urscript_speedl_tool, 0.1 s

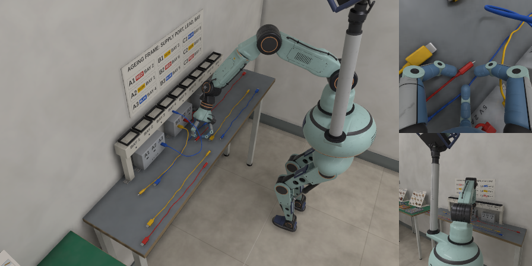R -12 1169 1202, -28 85 -44, -96 -27 10, 35, tips 0 -25 132, 21 12 132, -24 14 132. Base. Camera 1178, 0 69 72, 100 0 0

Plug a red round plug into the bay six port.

speedl(in_tool([0.001, 0.015, -0.003, 0.00, 0.00, 0.00]), a=5)
rq_move(171)
set_thumb([0.000, 0.000, 0.000])
set_index([0.000, 0.000, 0.000])
set_middle([0.000, 0.000, 0.000])
set_base([0.000, 0.000, 0.00])
